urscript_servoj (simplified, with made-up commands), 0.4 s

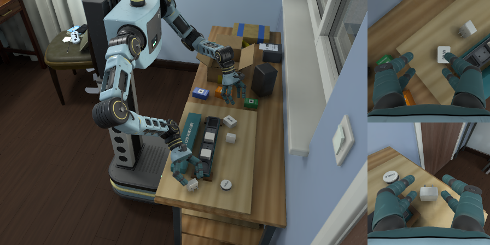R joints 19 76 -76 115 -17 -81 -139, 381 -470 75, 59 -65 -48, -74 -67 -1, 52, tips 19 -34 131, 19 34 131, -19 34 131, -19 -34 131. L joints 31 15 -48 98 -152 80 -77, 503 -4 130, 36 -30 -88, -63 -78 0, 58, tips 19 37 131, 19 -37 131, -19 -37 131, -19 37 131. Torso joints 692. Base. Camera 500 -1156 1045, -16 71 -69, 98 22 0
right: servoj([0.3250, 1.3201, -1.3331, 2.0089, -0.2994, -1.4151, -2.4257])
right: rq_move(137)
right: set_thumb([0.019, -0.034, 0.131])
right: set_index([0.019, 0.034, 0.131])
right: set_middle([-0.019, 0.034, 0.131])
right: set_ring([-0.019, -0.034, 0.131])
left: servoj([0.5434, 0.2625, -0.8435, 1.7189, -2.6535, 1.3942, -1.3497])
left: rq_move(123)
left: set_thumb([0.019, 0.037, 0.131])
left: set_index([0.019, -0.037, 0.131])
left: set_middle([-0.019, -0.037, 0.131])
left: set_ring([-0.019, 0.037, 0.131])
set_torso([0.692])
set_base([0.000, 0.000, 0.0000])

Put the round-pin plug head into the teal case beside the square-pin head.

right: servoj([0.3179, 1.2959, -1.3389, 1.9737, -0.3127, -1.4033, -2.4136])
right: rq_move(167)
right: set_thumb([0.019, -0.027, 0.131])
right: set_index([0.019, 0.026, 0.131])
right: set_middle([-0.019, 0.026, 0.131])
right: set_ring([-0.019, -0.026, 0.131])
set_base([0.000, 0.000, 0.0001])
